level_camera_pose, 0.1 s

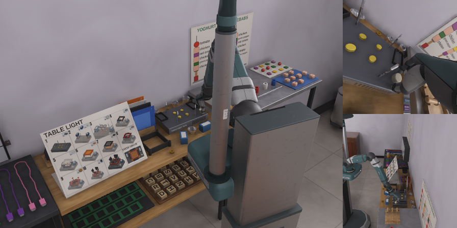R 143 972 1545, 7 100 4, -24 -3 97, 21, tips 16 22 124, 15 72 125, 7 44 71. Base. Camera 1033, -2 54 84, 100 3 0
R536743636507600504476497597021t500500500i500500500m500500500 B500500500

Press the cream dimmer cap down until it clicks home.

R536738636507600504476497597020m500500503
